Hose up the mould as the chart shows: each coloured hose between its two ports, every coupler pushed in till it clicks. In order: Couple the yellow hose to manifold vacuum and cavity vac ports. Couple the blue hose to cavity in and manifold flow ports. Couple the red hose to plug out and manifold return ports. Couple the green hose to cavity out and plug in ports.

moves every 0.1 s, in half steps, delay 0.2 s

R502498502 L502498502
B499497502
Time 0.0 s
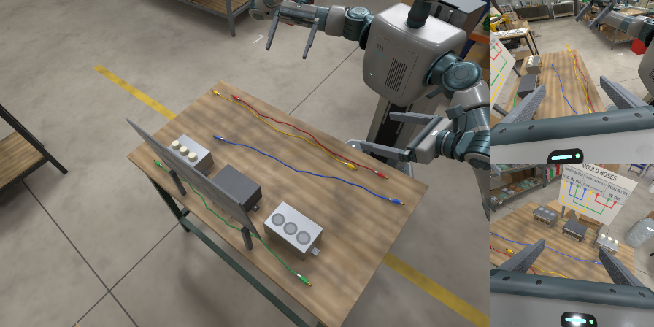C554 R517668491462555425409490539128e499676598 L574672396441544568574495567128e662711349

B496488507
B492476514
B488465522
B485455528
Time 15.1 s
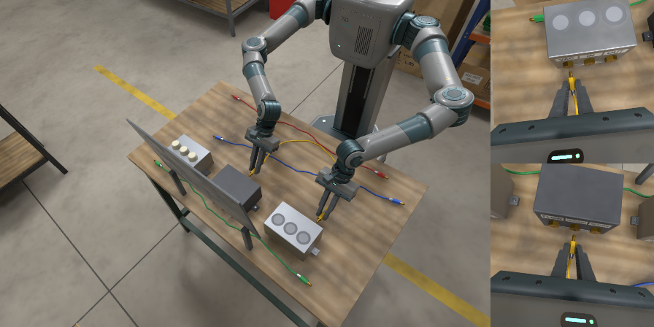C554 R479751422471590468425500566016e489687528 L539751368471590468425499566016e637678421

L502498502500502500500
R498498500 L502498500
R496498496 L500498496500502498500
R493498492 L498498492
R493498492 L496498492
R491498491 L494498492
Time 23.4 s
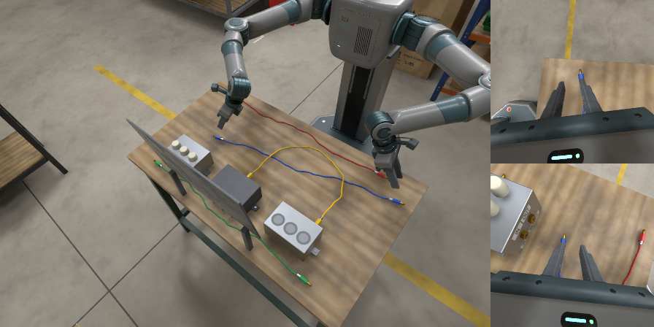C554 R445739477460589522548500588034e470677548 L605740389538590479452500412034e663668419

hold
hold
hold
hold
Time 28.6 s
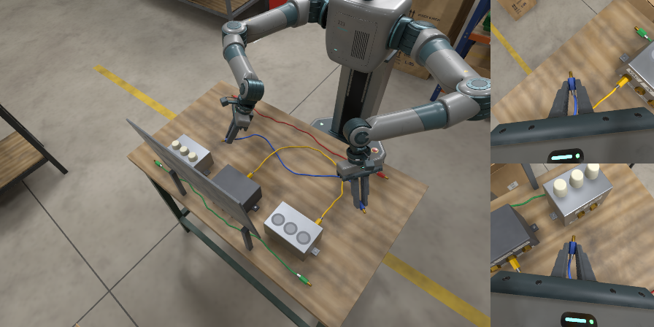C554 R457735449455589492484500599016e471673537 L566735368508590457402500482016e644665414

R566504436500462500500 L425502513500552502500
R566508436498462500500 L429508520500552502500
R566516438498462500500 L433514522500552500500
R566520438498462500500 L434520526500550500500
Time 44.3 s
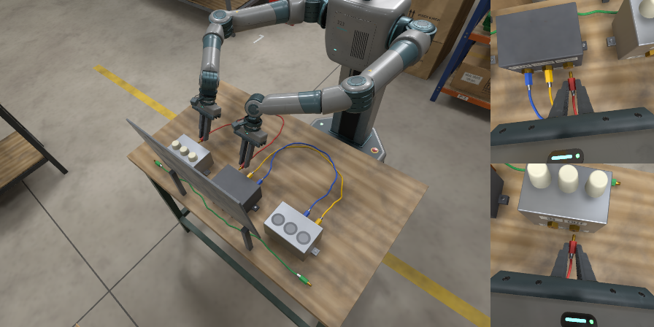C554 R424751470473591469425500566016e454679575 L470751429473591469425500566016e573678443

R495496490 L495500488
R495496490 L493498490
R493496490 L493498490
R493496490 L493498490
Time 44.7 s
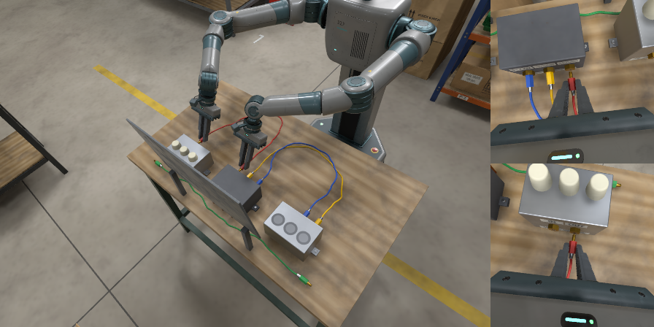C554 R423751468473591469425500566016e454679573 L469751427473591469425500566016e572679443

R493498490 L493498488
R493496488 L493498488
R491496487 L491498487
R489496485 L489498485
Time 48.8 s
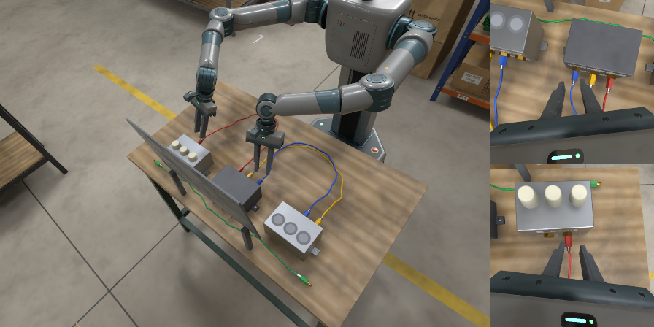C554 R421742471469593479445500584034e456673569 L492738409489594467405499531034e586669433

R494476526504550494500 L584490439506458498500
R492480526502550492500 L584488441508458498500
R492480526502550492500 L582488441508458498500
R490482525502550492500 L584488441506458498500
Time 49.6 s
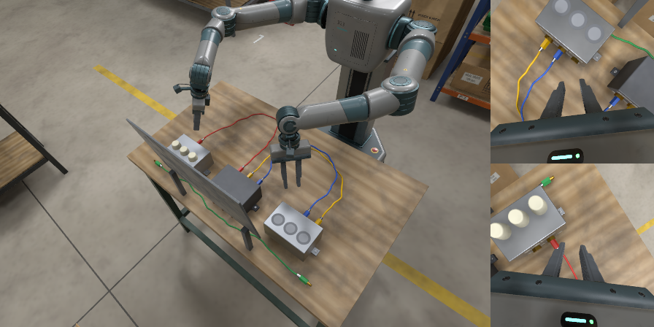C554 R418736478472596500501500600034e459669562 L520735388505596473402500482034e600668425

R490484527500550492500 L581488445506458502500
R492484526498550494500 L583488445506458502500
R492484526498550492500 L581490445506458502500
R494486528496550494500 L581490445506458502500
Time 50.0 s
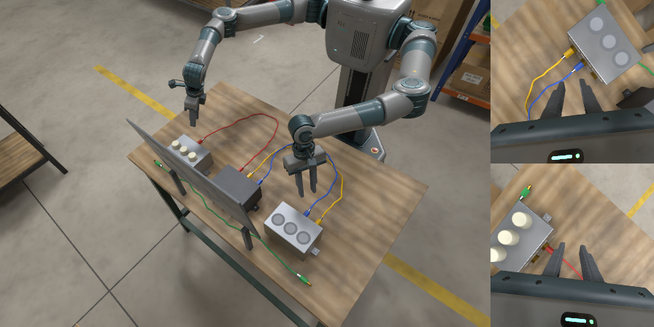C554 R416734482476597506524500597034e460668559 L531734381509597477407499463034e607667422

R492488528496550494500 L581492445506458502500
R492494530496550494500 L583494445506458502500
R492498528496548494500 L583496445506458504500
R495506524496540494500 L579500449506460504500
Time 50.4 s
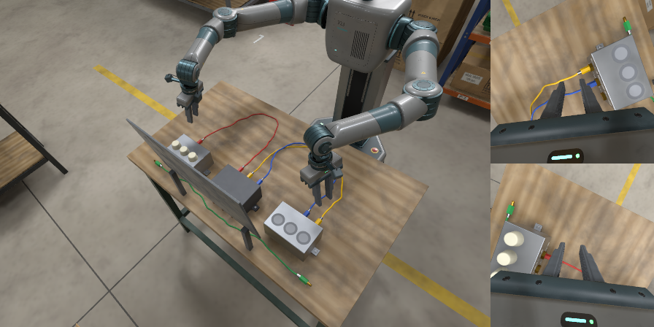C554 R415732486482598510550501587034e460668558 L543733372512598483418500442034e613668419

R497512518498528496500 L569506454504466504500
R497512512498516498500 L552512465502476502500
R500510508500508500500 L535516478502484500500
R500506506500504500500 L521512487
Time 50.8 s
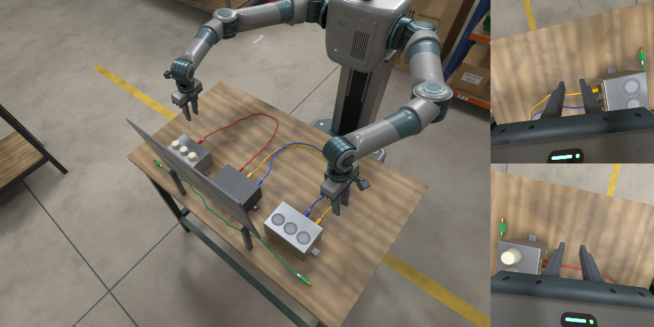C554 R414734489487598511565500576034e460670558 L554734364512599488431500428034e619669417

L510506497500496500500
L506502500
hold
hold
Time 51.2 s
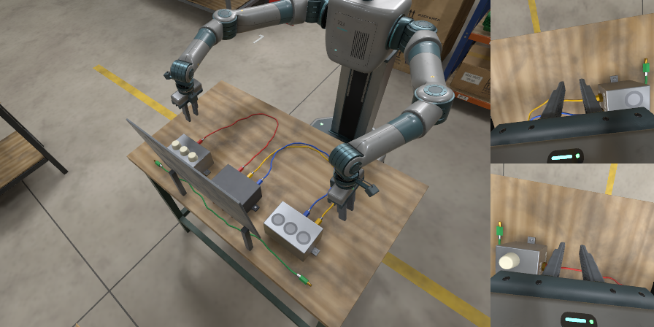C554 R413735489487598512566500575034e460670559 L557735362513599489434500425034e620670417

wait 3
L500498504
R502498504
hold
L500498504
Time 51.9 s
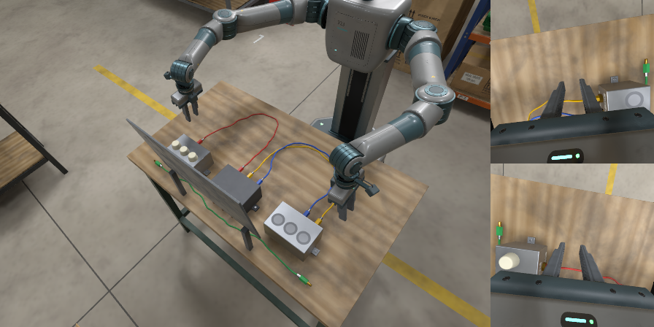C554 R413735489487598512566500575034e460670558 L557735362513599489434500425034e620670417

hold
R502498502
hold
hold
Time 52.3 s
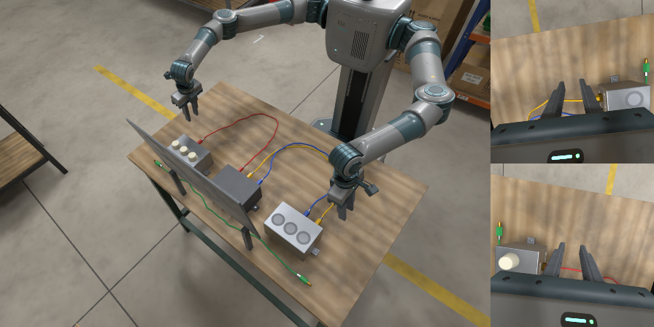C554 R413735489487598512566500575034e460670559 L557736362513599489434500425034e620670417

B502500500
B507500500
L502498502 B515500500
B523500500
B530500500
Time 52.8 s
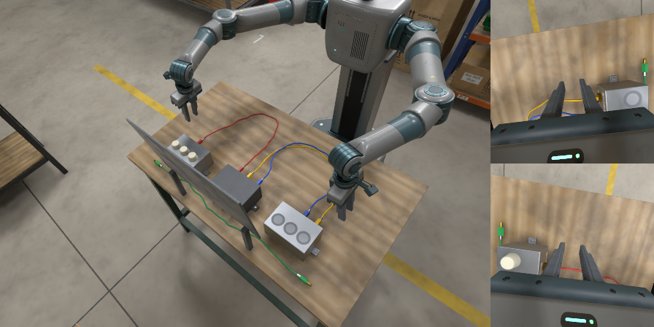C554 R411734487487598511566500575034e458670556 L554735360513599489434500425034e617671415

B537500501
B542499501
B545499500
B548499500
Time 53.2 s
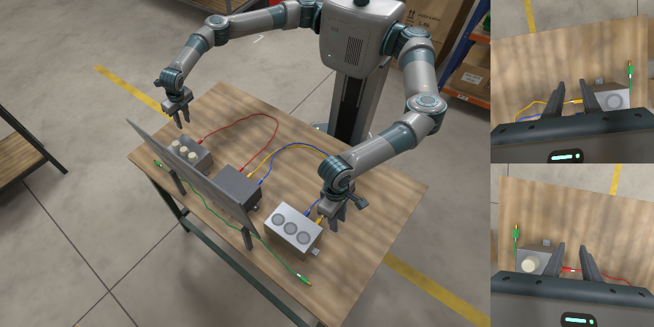C554 R402735476487598512566500575034e448670545 L545735349513599489434500425034e608671404

B549500501
B549500501
B548500500
B545500500
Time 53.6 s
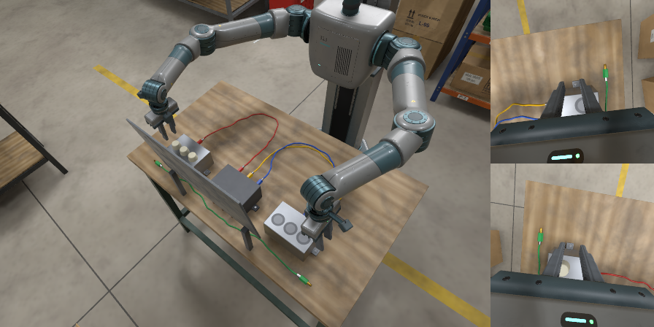C554 R388735461487598512566500575034e434670530 L532736334513599489434500425034e595670389

B540500501
B535499501
B529499500
B522500500
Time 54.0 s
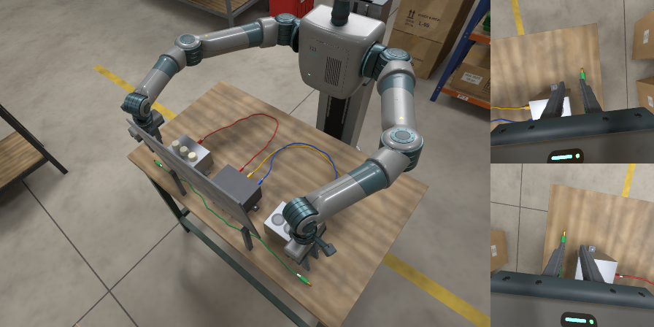C554 R375735446487598512566500575034e423670517 L520736320513599489434500425034e584670376

B514500500
hold
hold
hold
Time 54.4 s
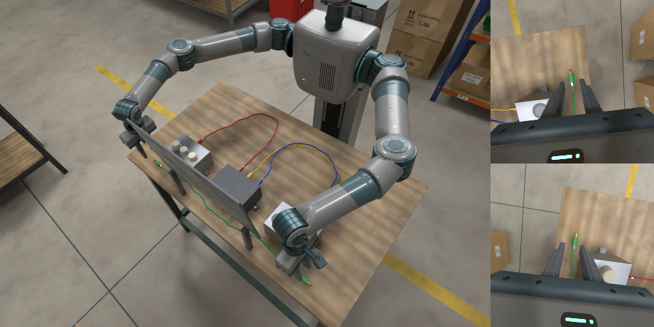C554 R372735443487598512566500575034e418670513 L516736316513599489434500425034e579670371

hold
hold
hold
hold
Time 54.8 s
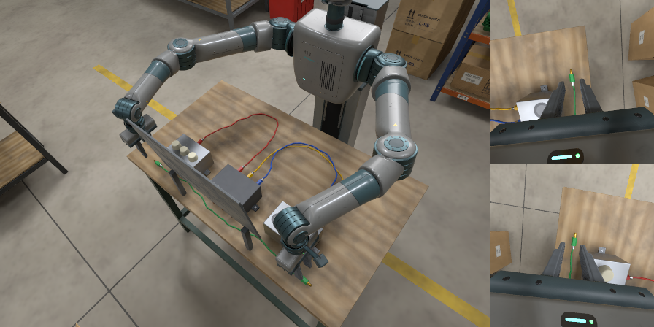C554 R372735443487598512566500575034e419670512 L516736316513599489434500425034e579670371

hold
hold
R514510503 L497510512
R522524503 L495524518
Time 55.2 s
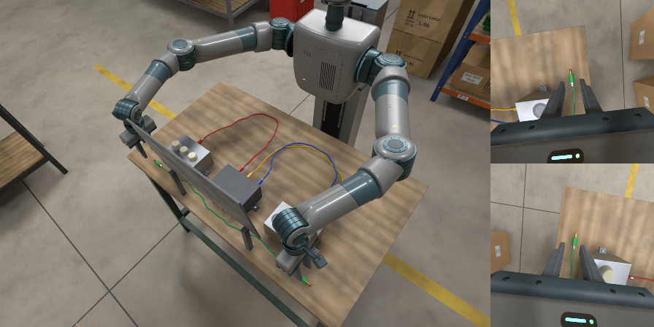C554 R372735443487598512566500575034e419670512 L516735317513599489434500425034e579670371

R522544505 L495544520
R516558507 L499556514
R507568508 L506566506
R499572510 L508570498
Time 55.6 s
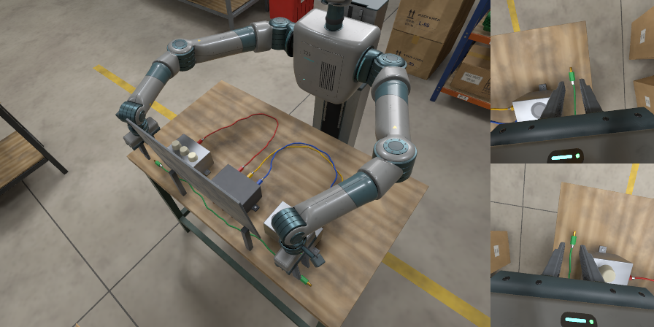C554 R375741443487598512566500575034e417673514 L515741319513599489434500425034e580673371

R493574512 L512572495
R491572511 L512570493
R493562510 L510560495
R496548508 L508548496
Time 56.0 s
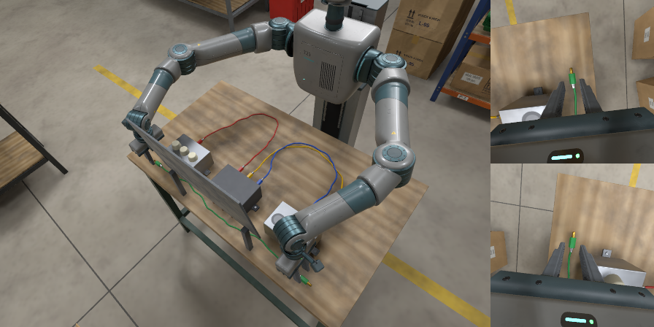C554 R374752445487598512566500575034e416679515 L517752318513599489434500425034e581679370

R500532506 L506532498
R500520506 L504520500
hold
R502504502 L502504502
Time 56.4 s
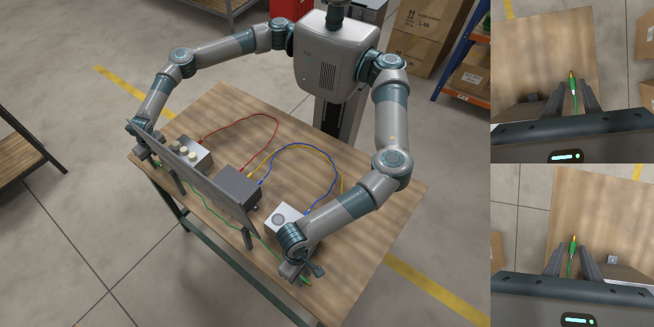C554 R373759446487598512566500575034e416682516 L517759317513599489434500425034e581683370

hold
hold
hold
R502498502500498500466 L502498502498500500466
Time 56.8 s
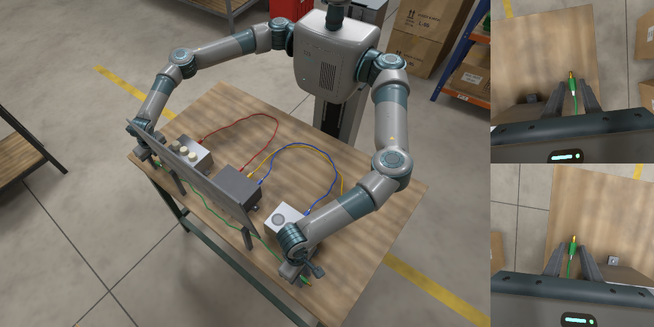C554 R373760446487598512566500575034e416683516 L517760317513599489434500425034e581683370

hold
hold
hold
hold
hold
